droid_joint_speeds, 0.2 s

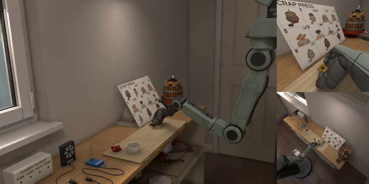R joints -16 9 109 -15 -69 69, 682 155 821, 40 47 -79, 76 -65 0, 22, tips 22 28 129, 22 85 130, 8 52 90, -13 49 80. Torso joints 542. Camera -533 1279 1408, 75 -63 -22, -65 -76 -4

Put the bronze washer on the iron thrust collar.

[-0.01, 0.01, -0.05, -0.01, 0.04, 0.02, 0.85, 0.000, 0.000, 0.000, 0.005, -0.011, 0.000, 0.000, 0.000, 0.000, 0.000, 0.000, 0.000, 0.000]
